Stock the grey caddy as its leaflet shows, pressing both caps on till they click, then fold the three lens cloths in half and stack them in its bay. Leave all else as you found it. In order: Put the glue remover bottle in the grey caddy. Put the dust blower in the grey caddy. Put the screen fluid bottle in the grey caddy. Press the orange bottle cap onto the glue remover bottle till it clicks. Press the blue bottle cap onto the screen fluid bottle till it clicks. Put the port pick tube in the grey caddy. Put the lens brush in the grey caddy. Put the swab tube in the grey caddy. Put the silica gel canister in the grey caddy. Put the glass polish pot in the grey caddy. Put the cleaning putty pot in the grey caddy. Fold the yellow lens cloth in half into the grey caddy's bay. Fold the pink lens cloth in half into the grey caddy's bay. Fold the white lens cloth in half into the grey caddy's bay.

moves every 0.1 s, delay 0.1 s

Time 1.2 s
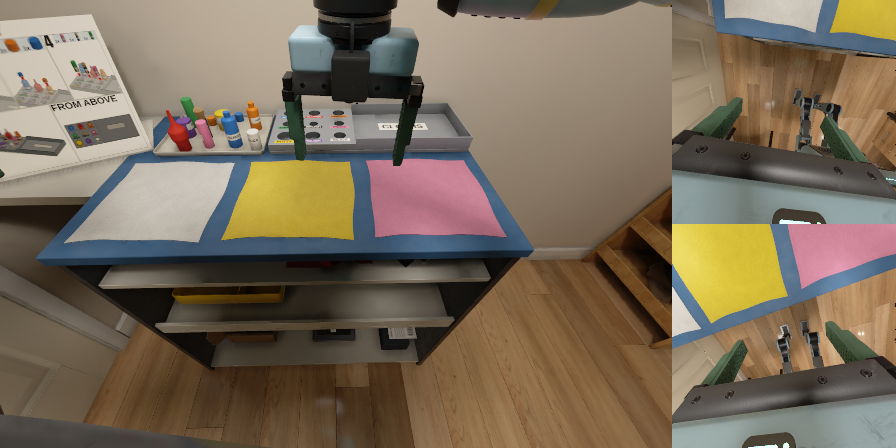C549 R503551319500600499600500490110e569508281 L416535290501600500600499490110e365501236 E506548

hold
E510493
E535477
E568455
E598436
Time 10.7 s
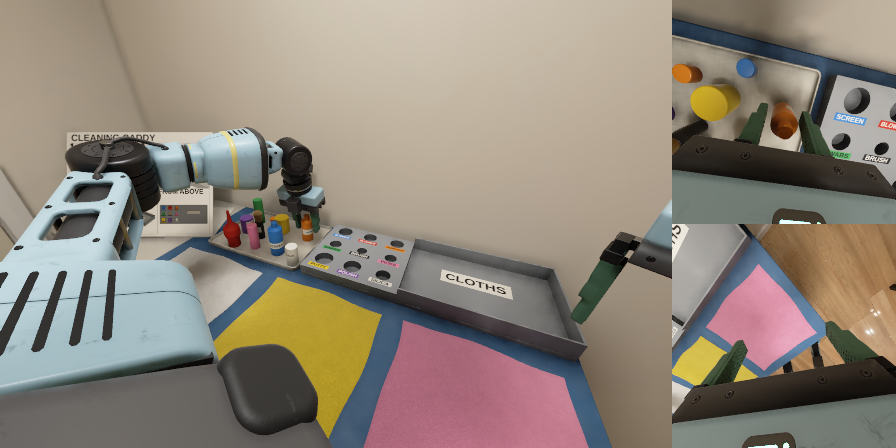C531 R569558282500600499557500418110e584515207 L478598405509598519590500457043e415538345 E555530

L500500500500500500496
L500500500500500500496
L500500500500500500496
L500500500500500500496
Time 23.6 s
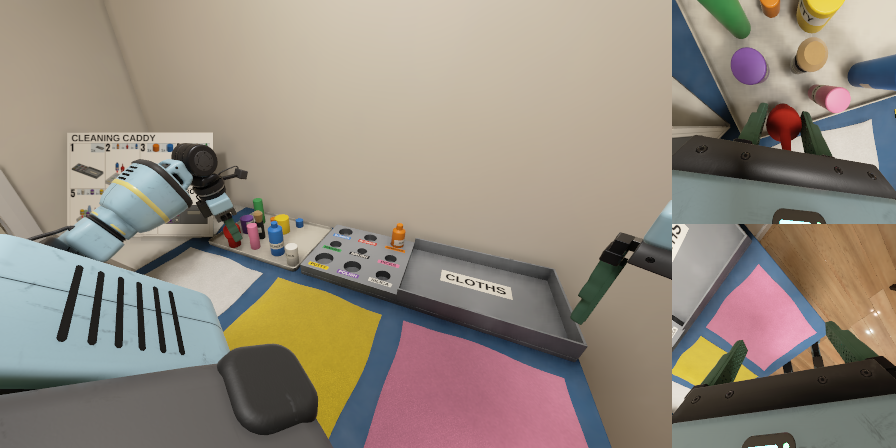C531 R569558282500600499557500418110e584515207 L429599397517598512557500418042e389571325 E555530

L500500500500500500497
hold
L500500500500500500497
hold
L500500500500500500497
L500500500500500500497
L500500500499500500497
L500500500499500500497
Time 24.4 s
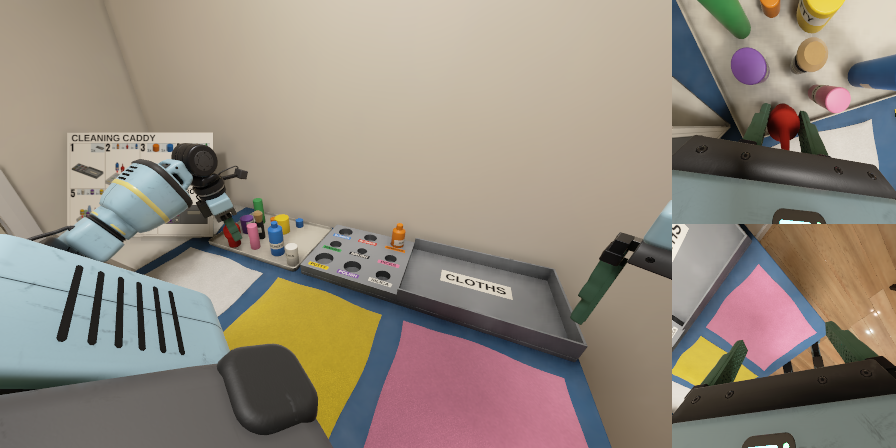C531 R569558282500600499557500418110e584515207 L429599397517598512557501418038e389571325 E555530

L500500500500500500497
L500497500
L500490500500499500497
L500480500500497500500
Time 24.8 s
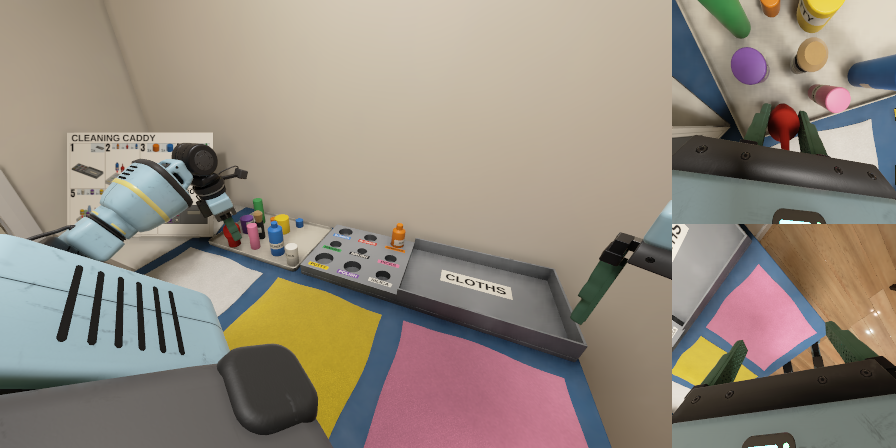C531 R569558282500600499557500418110e584515207 L429599397517598512557500418037e390571326 E555530

L500469500500495500500
L500462500500493500497
L500459500500493500500
L506462500500493500500
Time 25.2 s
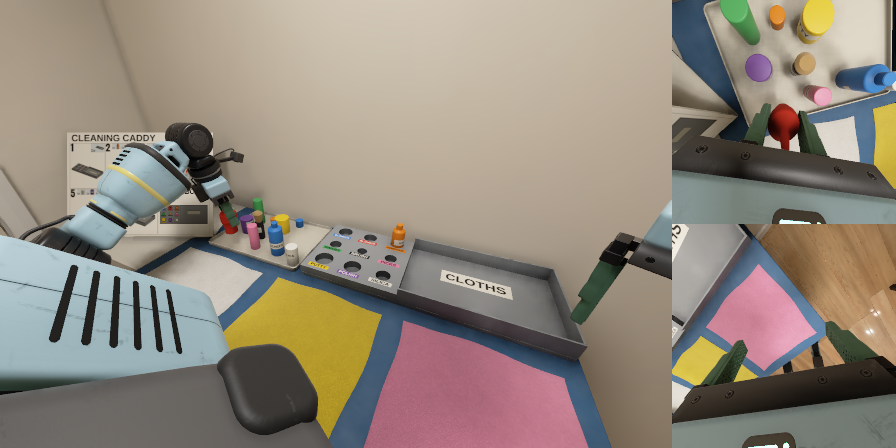C531 R569558282500600499557500418110e584515207 L429586397516598513563500422036e392567329 E555530

L518468501500492500500
L529479502500492500500
L537491503500493500500
L541498503500494500500
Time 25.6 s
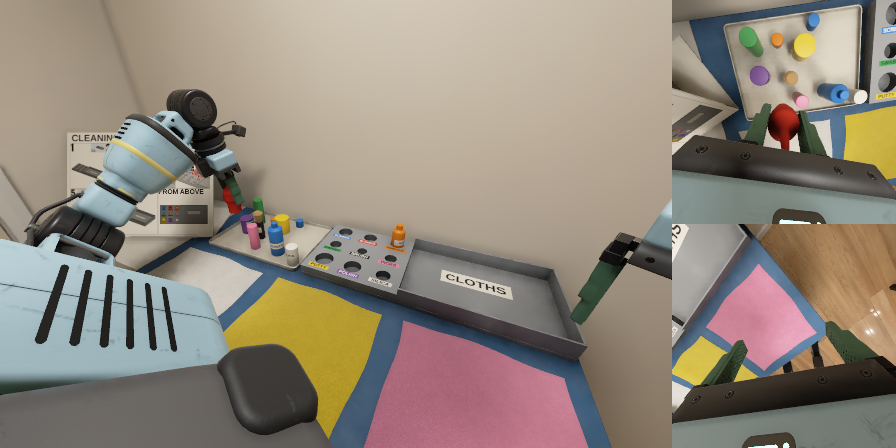C531 R569558282500600499557500418110e584515207 L436572398515598515571500430036e397561334 E555530

L543500502500494500500
L542500502500494499500
L542500503500494499500
L542500503500495500500
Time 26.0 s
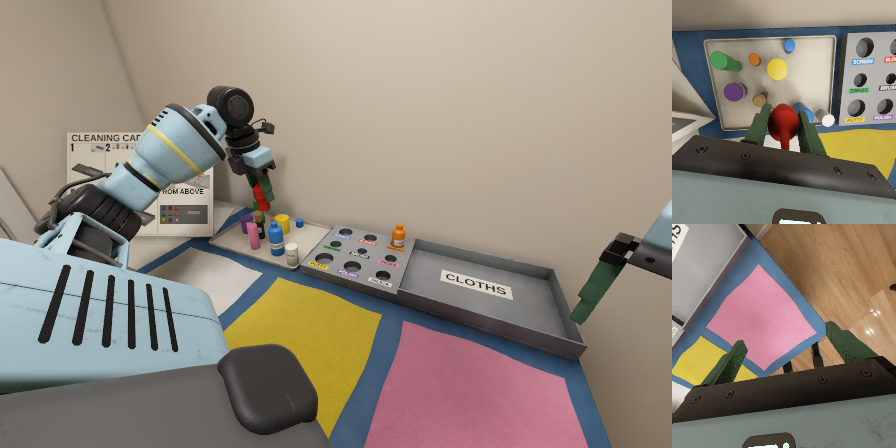C531 R569558282500600499557499418110e584515207 L455572399513598516578500437036e403554340 E555530

L542500502500495500500
L542500502500494499500
L542500503500494499500
L541501502500494500500e528485511
